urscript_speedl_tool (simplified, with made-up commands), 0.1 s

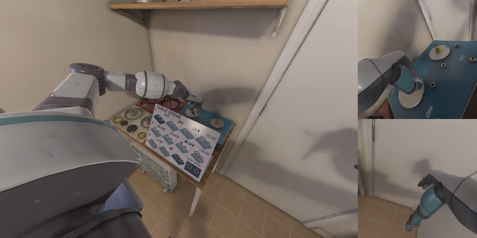R 652 441 162, 0 100 0, 71 0 71, 119, tips 21 -14 152, 30 130 154, 6 130 155. L 126 568 705, 7 100 1, -91 7 -42, 0, tips 21 -45 153, 24 -72 155, 9 -55 80. Base. Head 45 42. Camera 688, 0 67 74, 100 0 0

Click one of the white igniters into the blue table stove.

right: speedl(in_tool([0.000, 0.000, 0.000, 0.00, 0.00, 0.00]), a=5)
right: rq_move(0)
right: set_thumb([0.000, 0.000, 0.000])
right: set_index([0.000, 0.000, 0.000])
right: set_middle([0.000, 0.000, 0.000])
left: speedl(in_tool([0.002, -0.002, 0.020, 0.00, 0.00, 0.00]), a=5)
left: rq_move(255)
left: set_thumb([0.000, 0.000, 0.000])
left: set_index([0.000, 0.000, 0.000])
left: set_middle([0.000, 0.000, 0.000])
set_base([0.000, 0.000, 0.00])
set_head([0.00, 0.00])
